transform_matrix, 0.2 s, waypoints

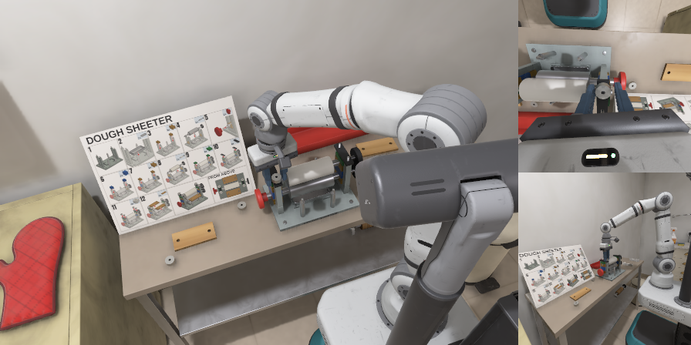R 408 219 924, 0 0 -100, -13 99 0, 33. Base. Camera -227 367 1697, 65 -11 -75, -28 -95 -10
matrix: -0.992 -0.129 -0.003 0.408 -0.129 0.992 0.000 0.219 0.003 0.001 -1.000 0.924; gripper: 0.033
base: 0.000 0.000 0.000

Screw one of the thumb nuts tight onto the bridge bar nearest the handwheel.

gripper: 0.000
